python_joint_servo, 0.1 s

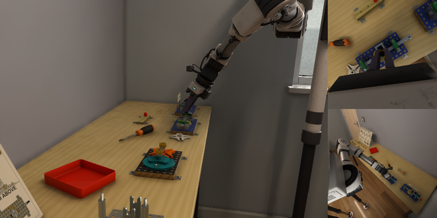R joints -93 101 126 143 146 45 -69, 573 131 78, 50 -2 -86, -6 -100 -1, 14. Torso joints 621. Base. Camera 108 1233 350, 45 -87 -23, -89 -46 3
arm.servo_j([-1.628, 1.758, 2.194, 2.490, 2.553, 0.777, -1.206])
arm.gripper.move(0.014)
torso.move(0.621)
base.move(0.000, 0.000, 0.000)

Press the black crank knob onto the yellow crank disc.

arm.servo_j([-1.625, 1.759, 2.192, 2.490, 2.550, 0.779, -1.207])
arm.gripper.move(0.000)
